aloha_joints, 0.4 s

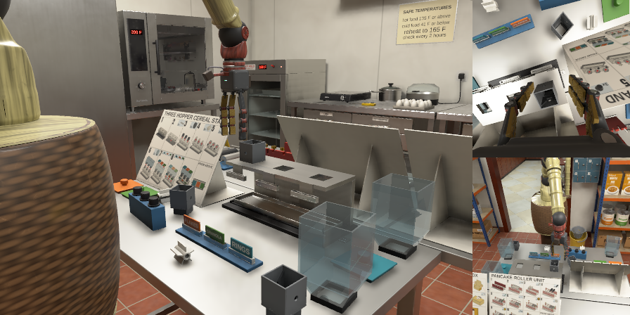R joints 1 39 21 77 0 43 30, 703 -5 242, -1 0 -100, 51 86 0, 80. Torso joints 395. Base. Camera -208 -598 435, 81 53 -24, 54 -84 -2
[0.009, 0.672, 0.374, 1.342, 0.003, 0.753, 0.524, 0.61, 0.395, 0.000, 0.000, 0.000]

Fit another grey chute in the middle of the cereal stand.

[-0.093, 0.608, 0.460, 1.472, 0.009, 0.604, 1.051, 0.61, 0.395, 0.000, 0.000, 0.000]
